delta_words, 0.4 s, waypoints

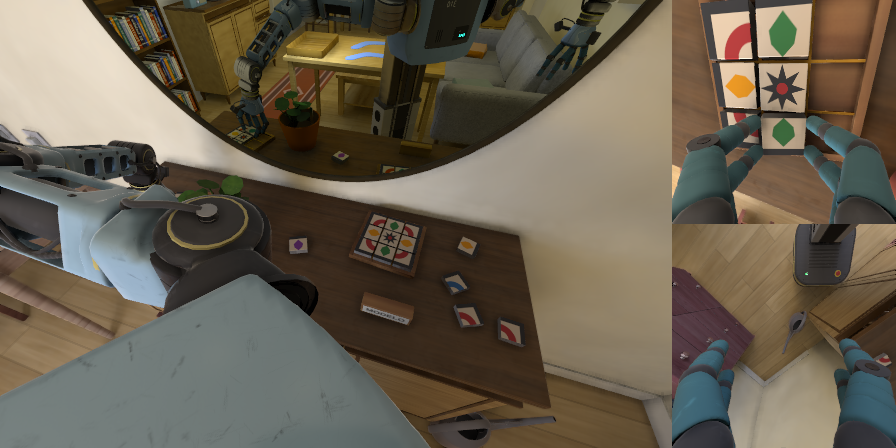R 427 357 -167, 0 100 0, -53 0 85, 112, tips 19 -66 131, 19 66 131, -19 66 131, -19 -66 131. L -471 554 477, -17 98 5, 99 17 0, 45, tips 19 30 130, 19 -31 131, -19 -31 131, -19 30 131. Base. Head 58 50. Camera 588, 0 77 64, 100 0 0

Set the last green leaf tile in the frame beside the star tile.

R right 0t500500500i500500500m500500500r500500500 L up 1 open 8t500503500i500497500m500497500r500504500 B500500500 E499500
